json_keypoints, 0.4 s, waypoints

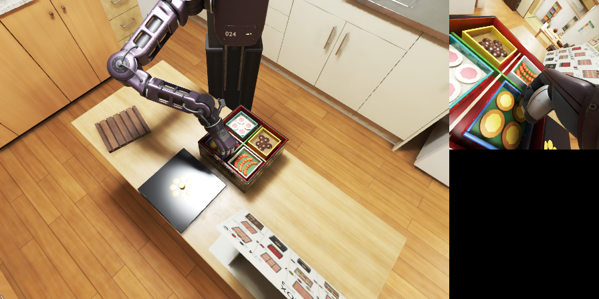R 446 -43 104, 0 0 -100, 70 72 0, 0, tips 18 37 68, 15 39 104, 5 37 63, -9 34 56, -19 33 50. Base. Camera 851 -73 879, -46 2 -89, 2 100 2
{"arm": {"points": [446.2, -42.8, 223.8, 439.0, -50.0, 103.8, 453.0, -35.7, 103.8], "thumb": [17.6, 37.0, 67.5], "index": [14.6, 38.9, 104.2], "middle": [5.3, 36.8, 62.8], "ring": [-8.6, 34.0, 55.9], "little": [-18.7, 32.5, 50.3]}, "base": [0.0, 0.0, 0.000]}

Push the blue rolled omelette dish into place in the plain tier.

{"arm": {"points": [447.7, -41.4, 224.3, 440.4, -48.6, 104.3, 454.4, -34.3, 104.3], "thumb": [17.9, 37.0, 67.8], "index": [14.6, 41.3, 105.2], "middle": [5.2, 36.2, 62.7], "ring": [-8.6, 33.8, 56.1], "little": [-18.6, 32.5, 50.3]}, "base": [-0.2, 0.0, 0.000]}
